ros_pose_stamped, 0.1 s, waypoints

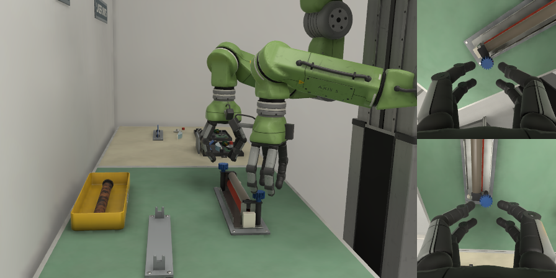R 292 -163 102, 0 0 -100, 100 1 0, 39, tips 18 -28 147, 18 28 147, -18 27 147, -18 -27 147. L 252 111 101, 1 0 -100, -58 -81 0, 40, tips 19 28 146, 18 -28 146, -18 -27 146, -18 27 146. Base. Camera 543 993 377, -18 -96 -19, -98 18 2
right_pose: {position: {x: 0.2919, y: -0.1629, z: 0.1021}, orientation: {x: 0.704, y: 0.710, z: 0.000, w: 0.002}}
right_gripper: {position: 0.0390}
right_thumb: {thumb_x: 0.0182, thumb_y: -0.0275, thumb_z: 0.1466}
right_index: {index_x: 0.0184, index_y: 0.0275, index_z: 0.1469}
right_middle: {middle_x: -0.0184, middle_y: 0.0271, middle_z: 0.1468}
right_ring: {ring_x: -0.0184, ring_y: -0.0271, ring_z: 0.1465}
left_pose: {position: {x: 0.2523, y: 0.1115, z: 0.1013}, orientation: {x: 0.952, y: -0.305, z: 0.004, w: 0.001}}
left_gripper: {position: 0.0395}
left_thumb: {thumb_x: 0.0185, thumb_y: 0.0279, thumb_z: 0.1464}
left_index: {index_x: 0.0184, index_y: -0.0277, index_z: 0.1465}
left_middle: {middle_x: -0.0184, middle_y: -0.0272, middle_z: 0.1462}
left_ring: {ring_x: -0.0184, ring_y: 0.0272, ring_z: 0.1463}
base: {forward: 0.0000, left: 0.0000, turn_left: 0.000}

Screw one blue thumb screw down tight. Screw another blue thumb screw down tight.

right_pose: {position: {x: 0.2912, y: -0.1628, z: 0.1348}, orientation: {x: 0.640, y: 0.769, z: 0.000, w: 0.002}}
right_gripper: {position: 0.0397}
right_thumb: {thumb_x: 0.0180, thumb_y: -0.0280, thumb_z: 0.1472}
right_index: {index_x: 0.0184, index_y: 0.0280, index_z: 0.1468}
right_middle: {middle_x: -0.0184, middle_y: 0.0279, middle_z: 0.1469}
right_ring: {ring_x: -0.0184, ring_y: -0.0275, ring_z: 0.1469}
left_pose: {position: {x: 0.2516, y: 0.1116, z: 0.1351}, orientation: {x: 0.975, y: -0.221, z: 0.004, w: 0.001}}
left_gripper: {position: 0.0402}
left_thumb: {thumb_x: 0.0184, thumb_y: 0.0282, thumb_z: 0.1464}
left_index: {index_x: 0.0184, index_y: -0.0281, index_z: 0.1464}
left_middle: {middle_x: -0.0184, middle_y: -0.0278, middle_z: 0.1458}
left_ring: {ring_x: -0.0184, ring_y: 0.0278, ring_z: 0.1459}
